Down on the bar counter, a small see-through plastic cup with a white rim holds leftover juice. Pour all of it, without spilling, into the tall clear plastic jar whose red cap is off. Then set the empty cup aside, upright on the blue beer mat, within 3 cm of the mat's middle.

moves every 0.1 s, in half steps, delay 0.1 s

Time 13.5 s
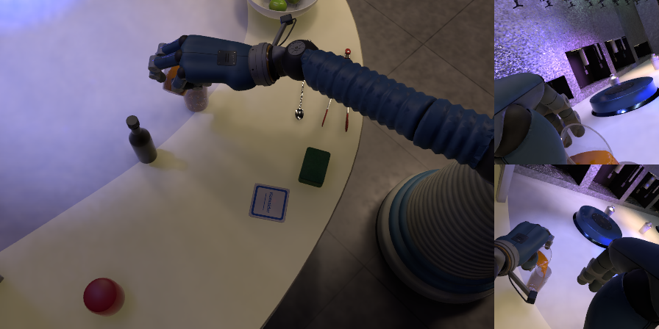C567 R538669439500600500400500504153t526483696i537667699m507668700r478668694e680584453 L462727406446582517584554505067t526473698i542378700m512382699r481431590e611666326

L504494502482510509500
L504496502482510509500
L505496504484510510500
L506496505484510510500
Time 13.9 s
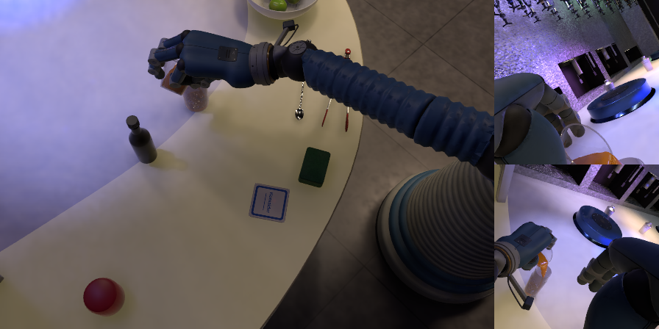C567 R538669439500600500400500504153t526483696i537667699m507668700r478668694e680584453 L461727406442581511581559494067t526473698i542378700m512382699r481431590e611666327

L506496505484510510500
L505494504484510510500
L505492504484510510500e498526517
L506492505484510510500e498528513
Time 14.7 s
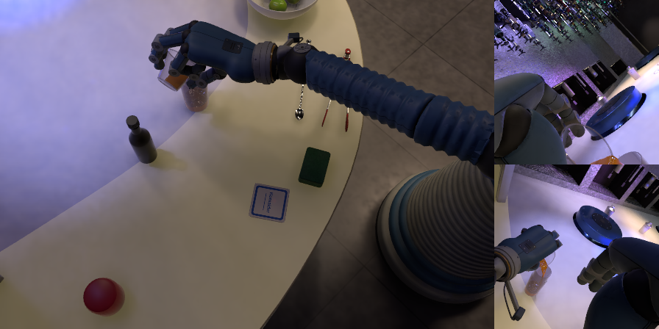C567 R538669439500600500400500504153t526483696i537667699m507668700r478668694e680584453 L461725409434575503571564473067t526473698i542378700m512382699r481431590e611666327

L510492507485510513500
L510492507482512514500
L509492509481514515500
L509492509480514517500
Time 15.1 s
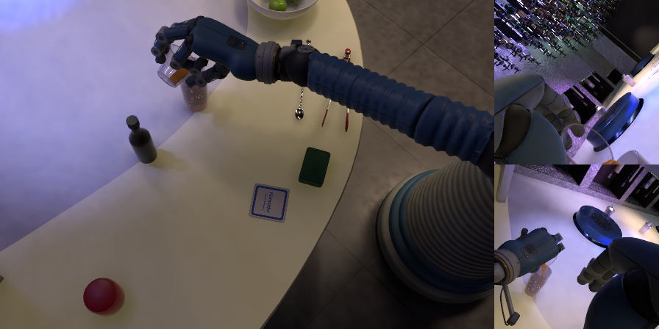C567 R538669439500600500400500504153t526483696i537667699m507668700r478668694e680584453 L461724411428570501564566462067t526473698i542378700m512382699r481431590e611665327

L513494511478516518500
L514494512477516520500
L514494512476516522500
L513494511479516521500
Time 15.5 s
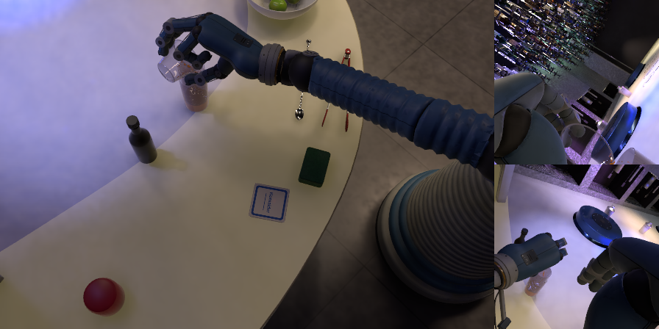C567 R538669439500600500400500504153t526483696i537667699m507668700r478668694e680584453 L462723413421562499553567448067t526473698i542378700m512382699r481431590e611665326

L512496508482514518500
L509496504486512515500
hold
L506498501497504505500
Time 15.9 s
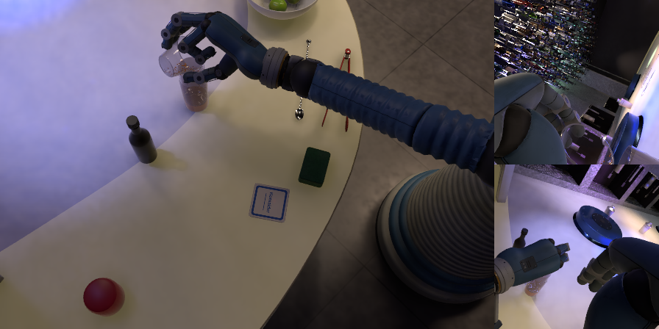C567 R538669439500600500400500504153t526483696i537667699m507668700r478668694e680584453 L463722415415553499542566437067t526473698i542378700m512382699r481431590e611666324

hold
hold
hold
hold
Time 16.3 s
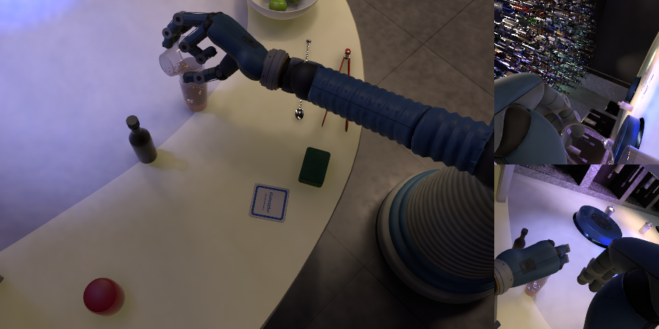C567 R538669439500600500400500504153t526483696i537667699m507668700r478668694e680584453 L463722415414551499540566436067t527473698i542378700m512382699r481431590e610667323

hold
L504494495
L504494493
hold
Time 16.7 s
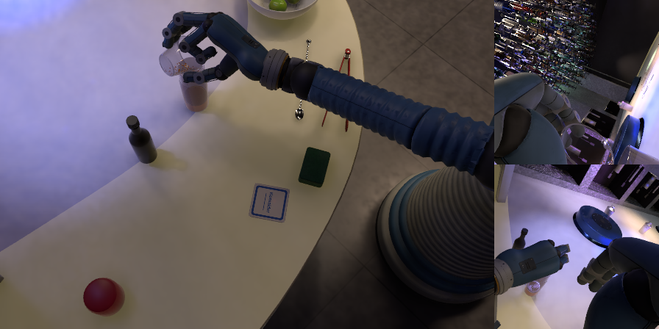C567 R538669439500600500400500504153t526483696i537667699m507668700r478668694e680584453 L464722415414552499540566436067t527473698i542378700m512382699r481431590e610667323

L504494493
hold
hold
hold
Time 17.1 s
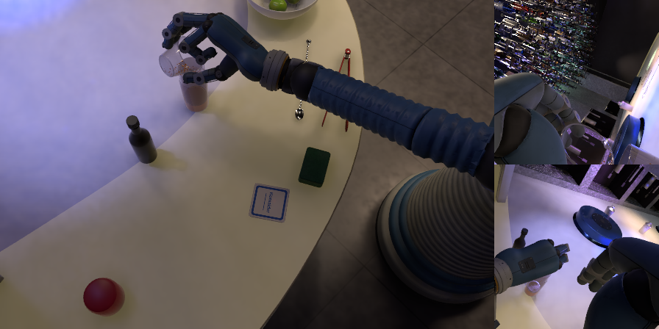C567 R538669439500600500400500504153t526483696i537667699m507668700r478668694e680584453 L464722414414551500540566436067t527473698i542378700m512382699r481431590e610667323

L501496494503500495500
L497496492508498488500
L494494486516498481500
L491494482524496474500
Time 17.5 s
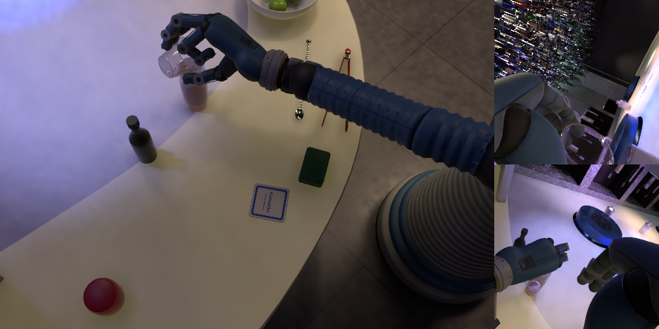C567 R538669439500600500400500504153t526483696i537667699m507668700r478668694e680584453 L463722414416555500543566438067t526473698i542378700m512382699r481431590e610667323

L491494478530494470500e499518502
L489494472534492468500
L494496471534492468500
L497496465534490468500
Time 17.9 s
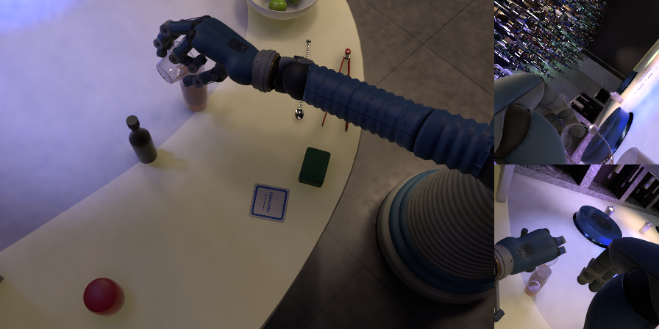C567 R538669439500600500400500504153t526483696i537667699m507668700r478668694e680584453 L461723411427568508557566451067t527473698i542378700m512382699r481431590e610666322

L504498460534490468500
L511502454536490468500
L518508444536488468500
L526516437535488470500
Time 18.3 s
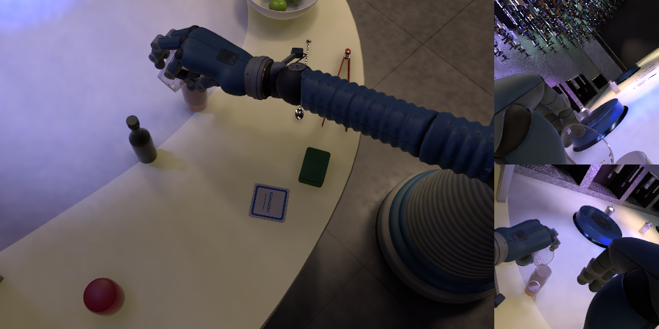C567 R538669439500600500400500504153t526483696i537667699m507668700r478668694e680584453 L462724406440578519571563467067t527473698i542378700m512382699r481431590e611662319

L535518428533488469500
L543526421533490469500
L553532415536490468500e505502409
L561538407536488468500
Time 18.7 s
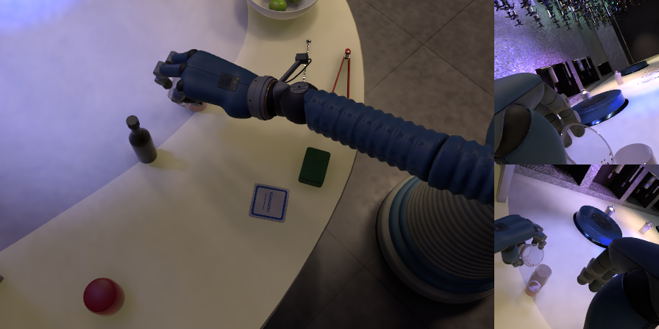C567 R538669439500600500400500504153t526483696i537667699m507668700r478668694e680584453 L467727396451581532582555485067t527473698i542378700m512382699r481431590e612658307

L570544403537488469500
L576550399537490469500
L584556396537492469500
L589562396539492470500
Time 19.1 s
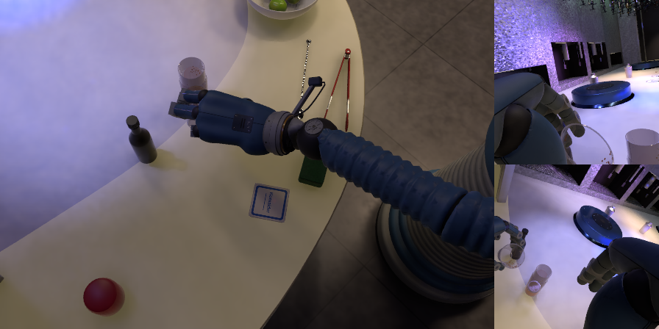C567 R538669439500600500400500504153t526483696i537667699m507668700r478668694e680584453 L478733381461580546590543502067t527473698i542378700m512382699r481431590e614661284

L590564397539492470500e539560370
L592568398539492470500
L590568404541492471500
L590570408540492473500
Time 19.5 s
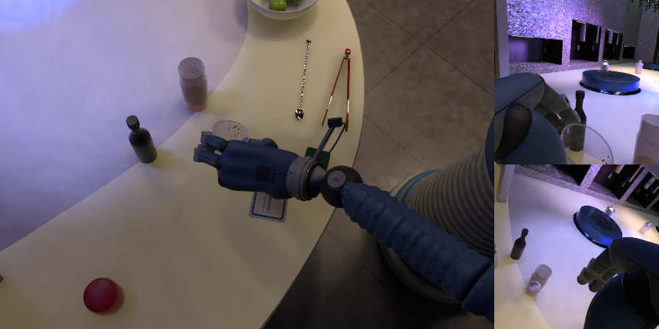C567 R538669439500600500400500504153t526483696i537667699m507668700r478668694e680584453 L493742364468573561595527516067t526473698i542378700m512382699r481431590e622671258

L587574418541492475500
L582574424538494476500
L575572434534494481500
L566566443528496485500
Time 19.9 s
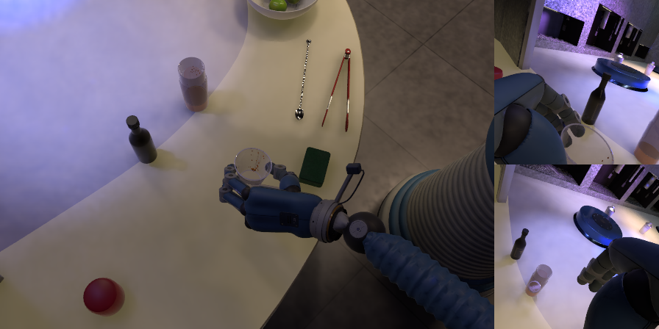C567 R538669438500600500400500504153t526483696i537667699m507668700r478668694e679584453 L507753351473561575596510526067t526473698i542378700m512382699r481431590e633685239

L556560454519496489500
L546554465512498493500
L533548474
L523542485
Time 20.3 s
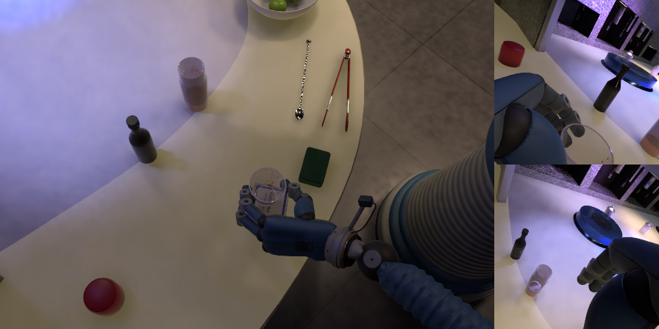C567 R538669438500600500400500504153t526483696i537667699m507668700r478668694e679584453 L515762343474554580595501530067t526473698i542378700m512382699r481431590e643696229

L513532491501500498500
L508522497
hold
hold
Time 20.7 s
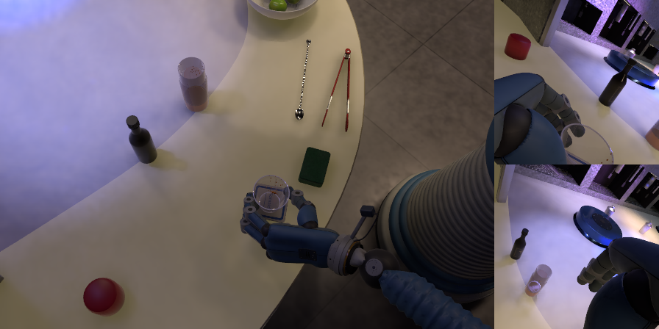C567 R538669439500600500400500504153t526483696i537667699m507668700r478668694e679584453 L517768341475553581595500530067t526473698i542378700m512382699r481431590e645701228

L504498502
hold
hold
hold
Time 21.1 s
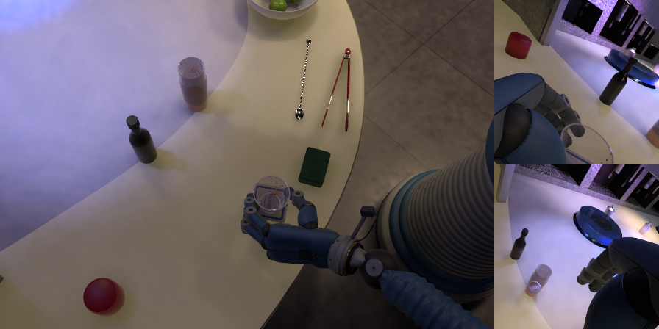C567 R538669438500600500400500504153t526483696i537667699m507668700r478668694e679584453 L517768341475553581595500530067t526473698i542378700m512382699r481431590e645702228

hold
L502498505
L501498507
hold
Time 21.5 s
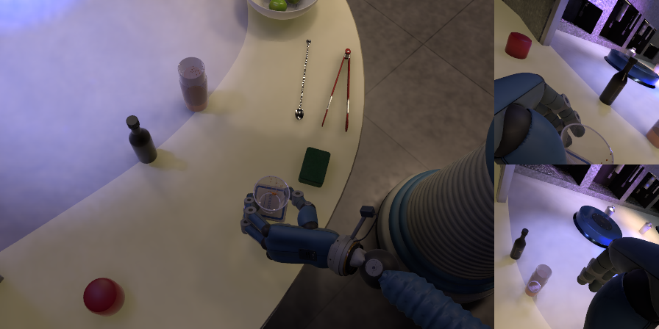C567 R538669439500600500400500504153t526483696i537667699m507668700r478668694e679584453 L517768341475553581595500530067t527473698i542378700m512382699r481431590e645702228

hold
hold
Li499505499
Lt500496500i500502500m500502500
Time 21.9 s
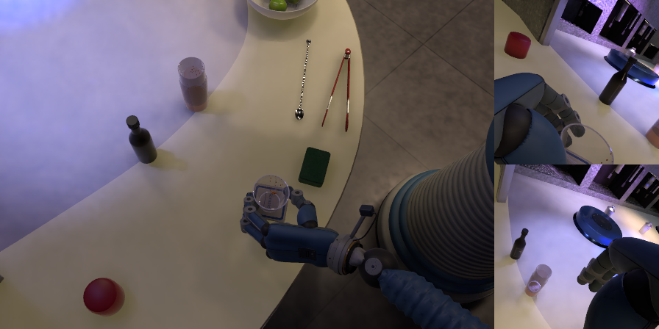C567 R538669439500600500400500504153t526483696i537667699m507668700r478668694e679584453 L517768342475553581595500530067t527473698i542378700m512382699r481431590e645702228

Lt500501500i500499500m500499500
Lt500502500i500498500m500498500
Lt500503500i500497500m500497500
Lt500503500i500496500m500496500
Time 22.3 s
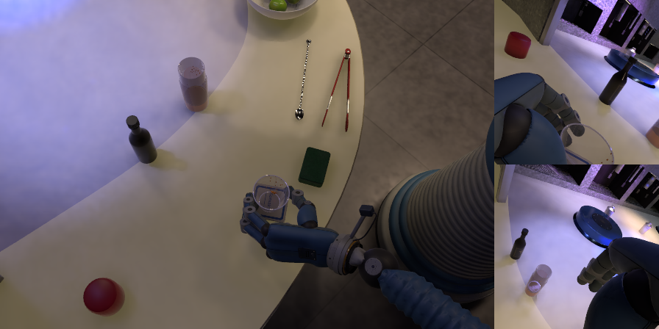C567 R538669439500600500400500504153t526483696i537667699m507668700r478668694e679584453 L517768342475553581595500530071t527475698i542376700m512380700r481431590e645702228

Lt500508500i500492500m500489500r500502505
Lt500513500i500487500m500484500r500502508
Lt500510500i500490500r500501510
Lr500501509
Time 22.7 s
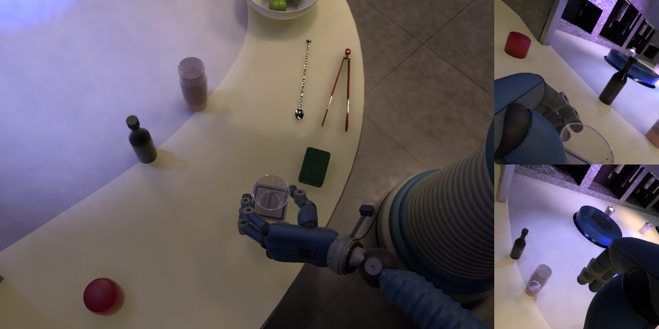C567 R538669439500600500400500504153t526483696i537667699m507668700r478668694e679584453 L517768342475553581595500530094t526486698i542365700m512367700r481433596e645702228

Lr500502508
L504494495m499499500r500502506
L508492484
L515482465
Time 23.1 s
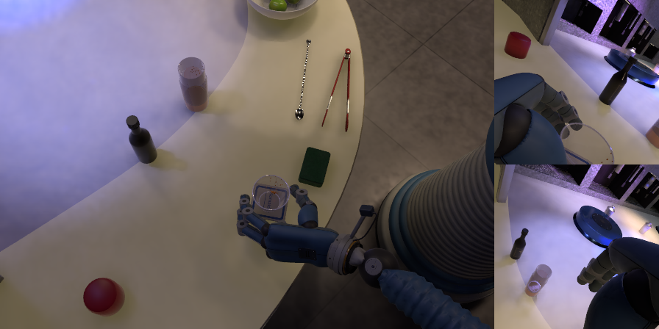C567 R538669439500600500400500504153t526483696i537667699m507668700r478668694e679584453 L517768342475553581595500530100t526489698i542362700m511363700r481436606e645702228

L521472443e527478473
L526452428e535458464
L528434420e539436461
L528416425e537416465
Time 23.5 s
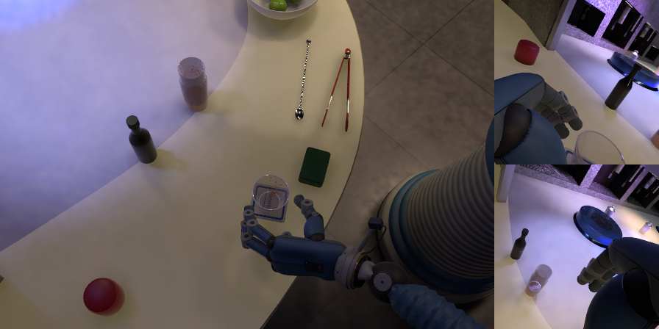C567 R538669438500600500400500504153t526483696i537667699m507668700r478668694e679584453 L520764332474553581595500531100t526489698i542362700m511363700r481436606e650699223

Re477506498 L525408430e534402472
L523410444
L517420457
L513438473
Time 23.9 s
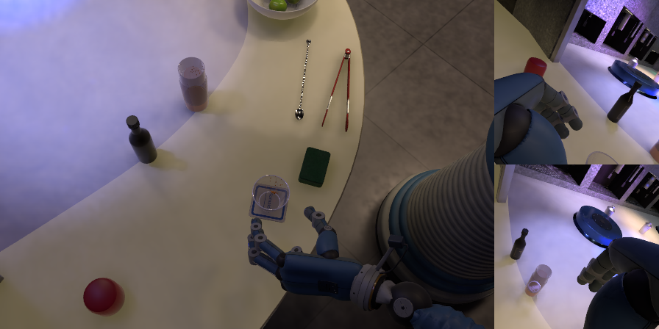C567 R538669439500600500400500504153t526483696i537667699m507668700r478668694e679584454 L524750320474553581595500531100t526489698i542362700m511363700r481436606e658686216

L508452484
L506470492
hold
L504492502
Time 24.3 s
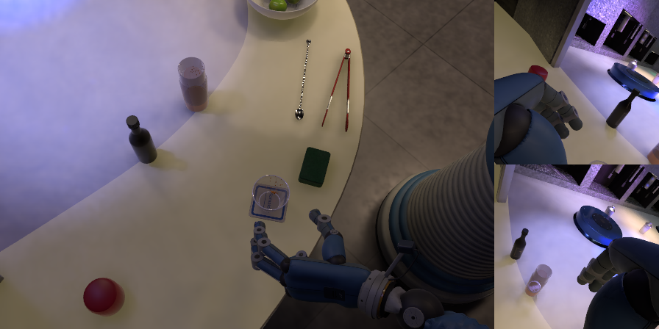C567 R538669438500600500400500504153t526483696i537667699m507668700r478668694e679584454 L525742317474553581595500531100t526489698i542362700m511363700r481436606e662676215

hold
hold
hold
hold
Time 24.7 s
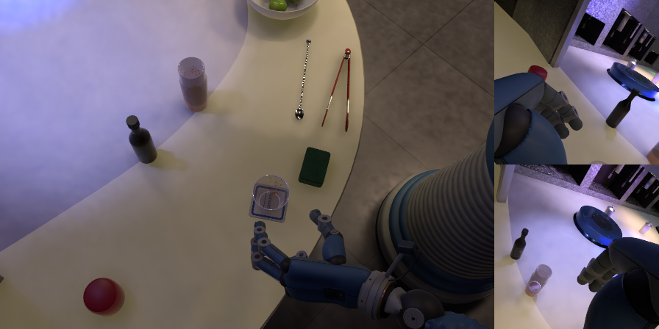C567 R538669438500600500400500504153t526483696i537667699m507668700r478668694e679584453 L525742317475553581595500530100t526489698i542362700m511363700r481436606e661675215

hold
hold
L503496504
hold
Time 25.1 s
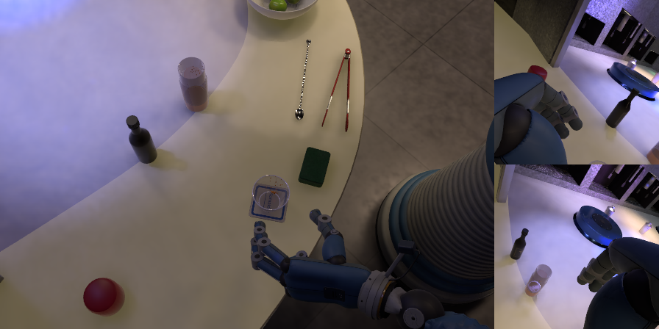C567 R538669438500600500400500504153t526483696i537667699m507668700r478668694e679584453 L525742317475553581595500530100t526489698i542362700m511363700r481436606e661675215

hold
hold
hold
hold
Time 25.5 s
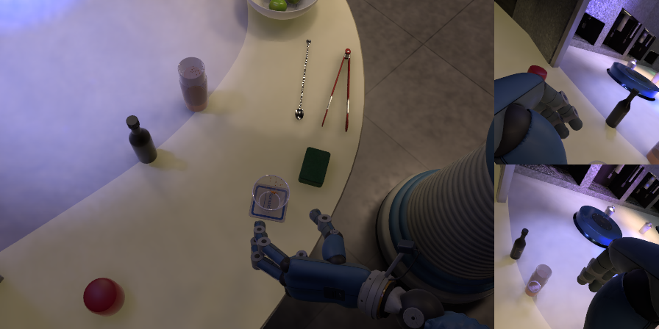C567 R538669439500600500400500504153t526483696i537667699m507668700r478668694e679584453 L525742317475553581595500530100t526489698i542362700m511363700r481436606e661675215

hold
hold
hold
hold
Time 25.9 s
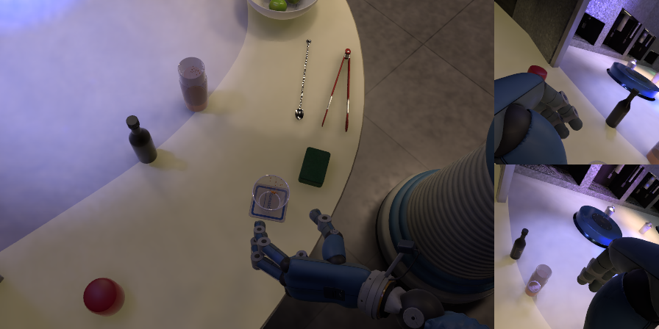C567 R538669439500600500400500504153t526483696i537667699m507668700r478668694e679584453 L525742317475553581595500530100t526489698i542362700m511363700r481436606e661675215

L503496504
hold
hold
hold
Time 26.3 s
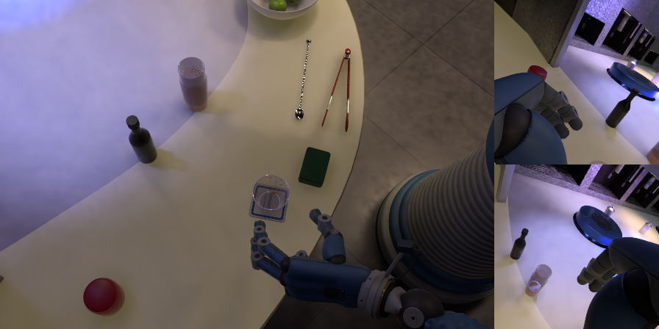C567 R538669439500600500400500504153t526483696i537667699m507668700r478668694e679584453 L525742317475553581595500530100t526489698i542362700m511363700r481436606e661675215

hold
hold
hold
hold
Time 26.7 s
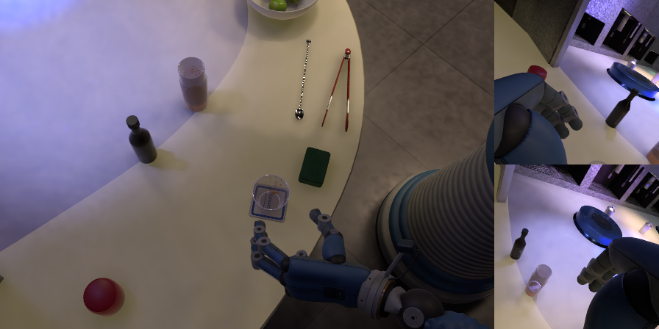C567 R538669439500600500400500504153t526483696i537667699m507668700r478668694e679584453 L525742317475553581595500530100t526489698i542362700m511363700r481436606e661675215

done
